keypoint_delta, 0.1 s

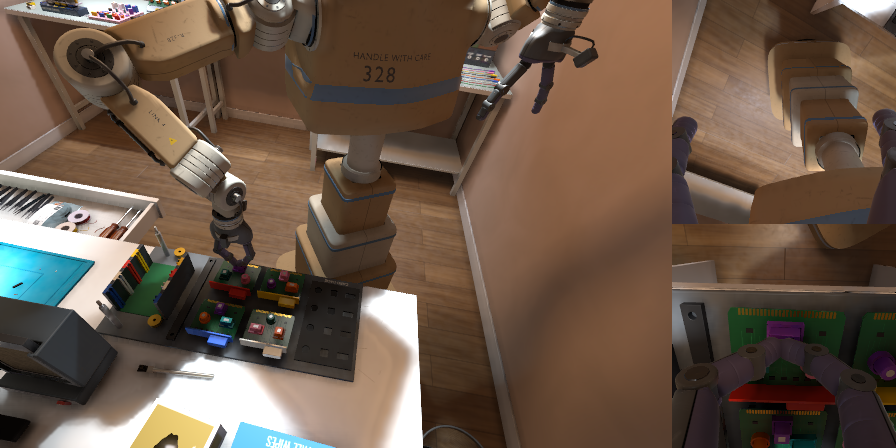R -174 636 452, 0 100 0, 99 0 -16, 0, tips 0 -9 144, 0 3 144. L 382 251 589, 0 100 0, -93 0 -38, 126, tips 0 75 146, 0 -74 147. Base. Camera 689, 8 72 69, 99 -11 0

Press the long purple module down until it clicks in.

R501513501501500502501500502t500510496i500487494 L501500500 B500500500
